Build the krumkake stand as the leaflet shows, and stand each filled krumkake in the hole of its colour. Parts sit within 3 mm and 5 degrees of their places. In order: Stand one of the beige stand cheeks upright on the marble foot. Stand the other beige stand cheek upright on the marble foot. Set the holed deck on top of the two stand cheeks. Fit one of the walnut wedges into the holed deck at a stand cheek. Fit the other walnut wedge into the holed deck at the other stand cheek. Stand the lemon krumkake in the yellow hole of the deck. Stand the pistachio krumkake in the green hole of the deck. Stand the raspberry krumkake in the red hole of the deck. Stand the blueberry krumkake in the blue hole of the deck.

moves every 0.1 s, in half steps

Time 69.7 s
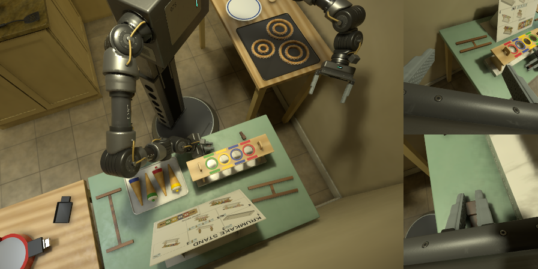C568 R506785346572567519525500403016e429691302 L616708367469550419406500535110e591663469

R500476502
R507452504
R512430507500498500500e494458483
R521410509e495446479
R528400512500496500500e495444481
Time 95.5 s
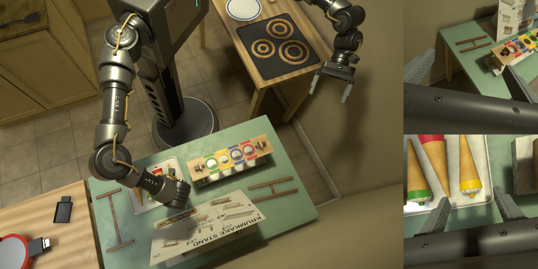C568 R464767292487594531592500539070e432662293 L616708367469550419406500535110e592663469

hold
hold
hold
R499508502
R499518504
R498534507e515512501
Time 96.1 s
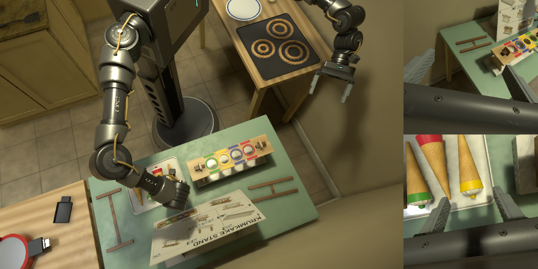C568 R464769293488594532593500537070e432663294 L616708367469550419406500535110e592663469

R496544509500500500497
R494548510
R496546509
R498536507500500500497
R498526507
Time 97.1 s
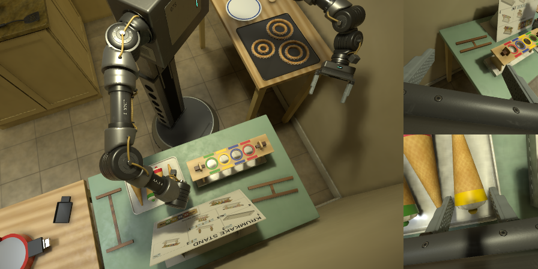C568 R463783296487594533593500537058e437671295 L616708367469550419406500535110e592663470

R500500500500500498497
hold
R500500500500500500497
hold
R500498500500500500497
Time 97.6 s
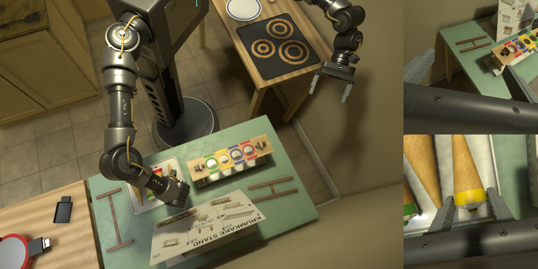C568 R463783296488594533593500537052e436671295 L616708367469550419406500535110e592663470

hold
R500500500498500500497
hold
R500500500500500500500
hold
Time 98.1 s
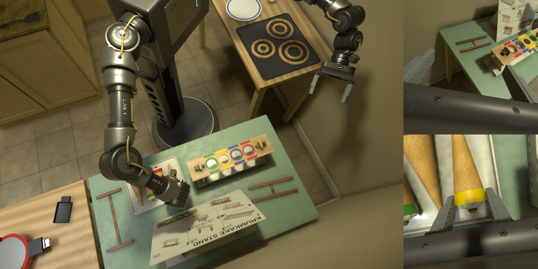C568 R463783296487594532593500537047e436671295 L616708367469550419406500535110e592663469

hold
R500490502
R500478500
R501458498498498499500
R505440495497496495500
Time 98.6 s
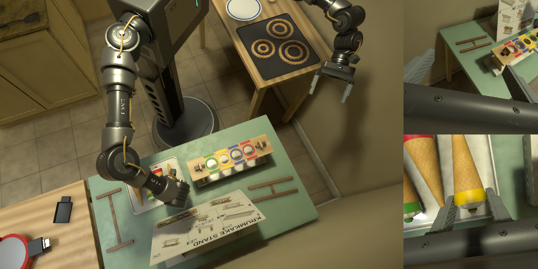C568 R463779295488594532593500537047e434668294 L616708367469550419406500535110e592663470

R518422489491492490500
R526408481488488484500
R533400475483484480500e448440498
R537398475482484478500
R539396474482482476500
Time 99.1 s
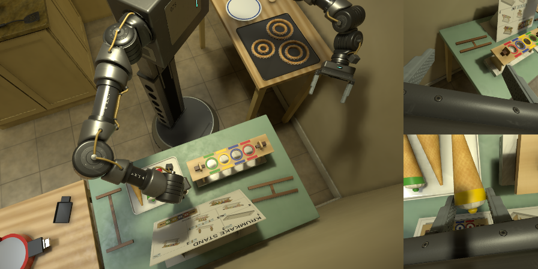C568 R470755290499598519588491547047e421655294 L616708367469550419406500535110e592663469

R539394472482482476500
R540400478480482476500
R544410485480482476500
R549422500479482474500
R553434514479482474500
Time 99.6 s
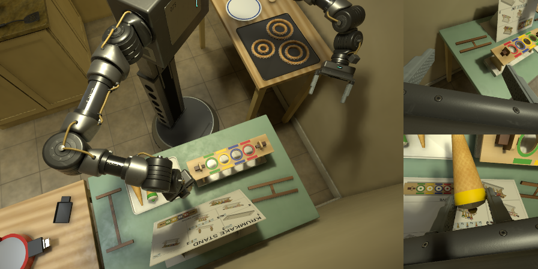C568 R481730286520598502575483564047e410648296 L616708367469550419406500535110e592663469

R557440521479480474500
R558442525479480472500
R558444527479480472500
R558446527479480472500
R558446527479480472500
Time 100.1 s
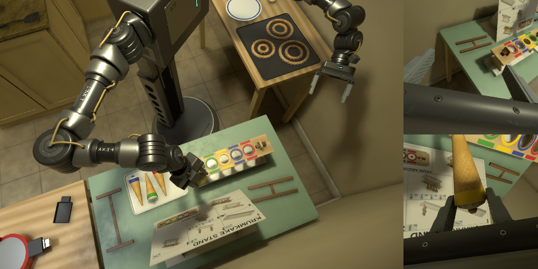C568 R496715292544589489558481579047e405647297 L616708367469550419406500535110e592663469

R557450530479480472500
R554464536477480473500
R550484544477480473500
R544508553479480472500
R539528560479480472500e498516500
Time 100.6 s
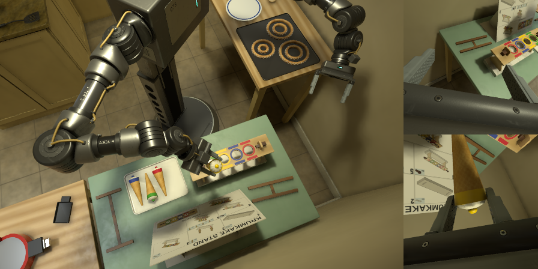C568 R510708302566573482539487591047e404649298 L616708367469550419406500535110e592663469

R537540567479480472500e504522499
R535538568479480472500e507534496
R532540562482480476500
R527538553482484478500
R517530537488490482500
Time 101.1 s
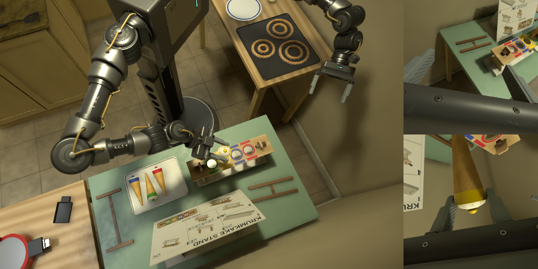C568 R519718318583553484521497598047e409658297 L616708367469550419406500535110e592663470

R508522523491494490500
R504510509
hold
hold
hold
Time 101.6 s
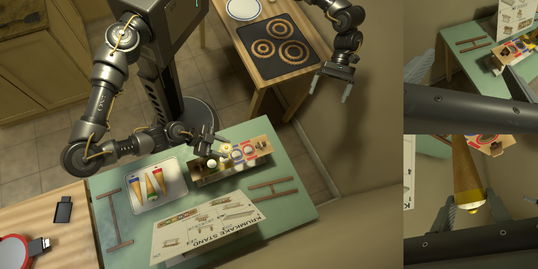C568 R520721321586548484518500598047e411662296 L616708367469550419406500535110e592663469

R500510500
R500524500
R500544500500498500500
R500560500
R498574500
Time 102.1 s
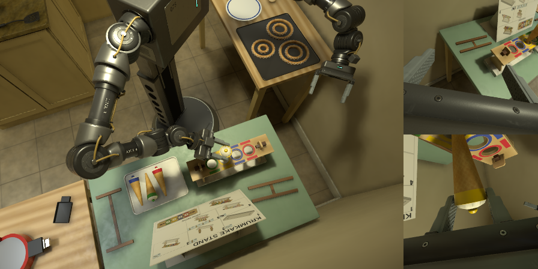C568 R520731321586548485517500598047e414666296 L616708367469550419406500535110e592663470

R499580502e533544502
R500576500
R500564500
R498550500
R499532502
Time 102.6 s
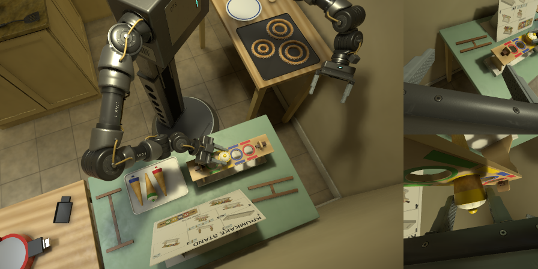C568 R520748321586548485517500598047e421677297 L616708367469550419406500535110e592663470

R500518500
R500510500500500500514
hold
hold
hold
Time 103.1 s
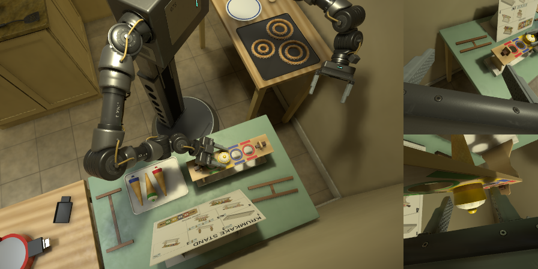C568 R520750321586548485517500598061e421679298 L616708367469550419406500535110e592663470

hold
hold
R494492501
R486480503
R476466502500502502500
R468458497503504503508
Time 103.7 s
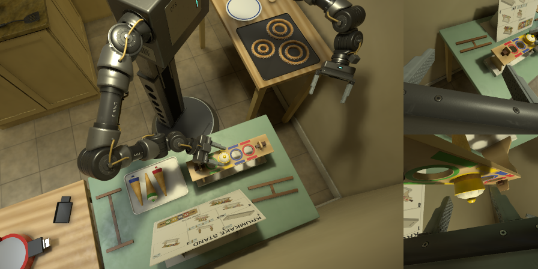C568 R517745321586549484518500598061e418676298 L616708367469550419406500535110e592663470

R460458481506508507500
R455464466511512512500
R453474450517514519500
R451480436520518524500
R450482430521522526500
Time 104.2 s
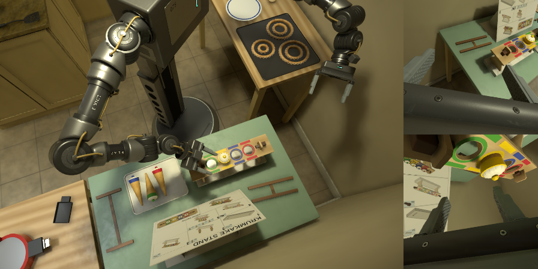C568 R505737309575563481531491595069e403662299 L616708367469550419406500535110e592663469

R446484431521524526500
R443492436521522526500
R441500444521522528500
R437510452521522528500
R432518459521522528500
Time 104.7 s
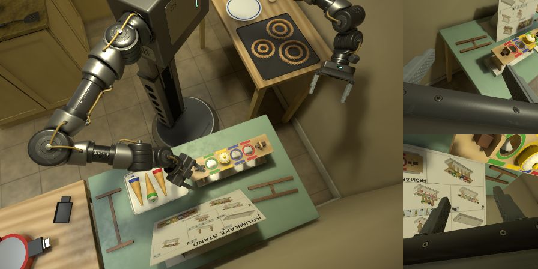C568 R489737294555582482553484583069e394654302 L616708367469550419406500535110e592663470

R432524465521522528500
R432524467519522526500
R432526467519522526500
R432524467521522526500
R431528469521522526500
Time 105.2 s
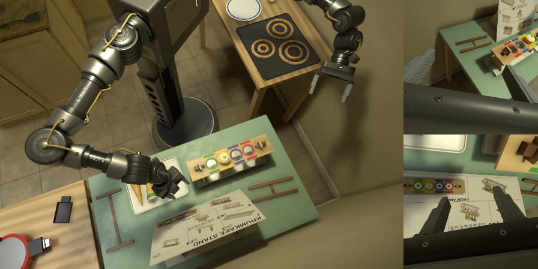C568 R471743285531594489572484568069e394653302 L616708367469550419406500535110e592663470

R430532476521522526500
R424542485521522528500
R422552492521522526500
R417560497521522526500
R418562501521522526500e522508489
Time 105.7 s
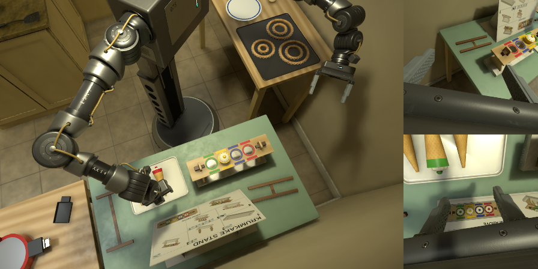C568 R451756283508600504586491549069e397655301 L616708367469550419406500535110e592663470

R420560503518522524500e528508487
R430552500516520523500
R445540503512514518500
R464526503509508512500
R482512502
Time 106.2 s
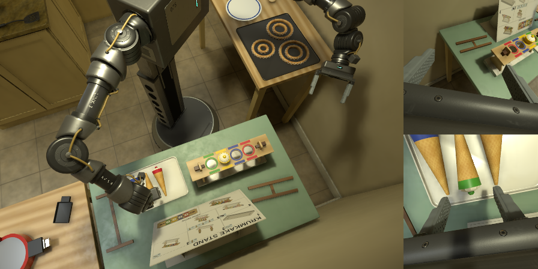C568 R437767283494598516593500537069e403658298 L616708367469550419406500535110e592663470

R494504501500502502500
hold
hold
hold
R500508500
R499518502
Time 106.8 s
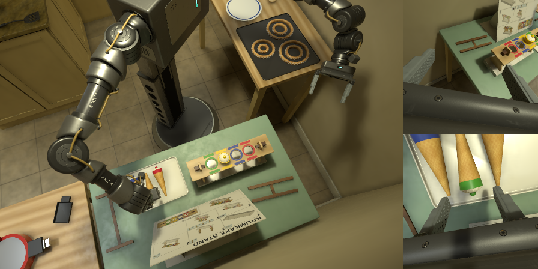C568 R437768283494598516593500536069e404658298 L616708367469550419406500535110e592663470

R499534504
R499546504500500500497
R497550505
R497546505500500500497
R497536505
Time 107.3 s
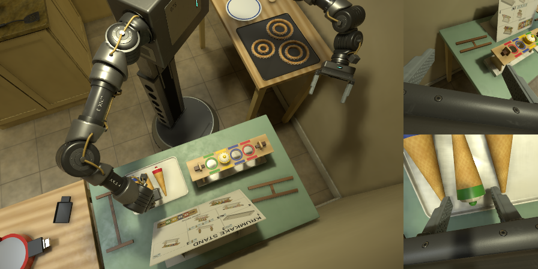C568 R436778284493598517593500536063e409663297 L616708367469550419406500535110e592663470

R499528504500500500497
R499518502
R500510500
R500504500
hold
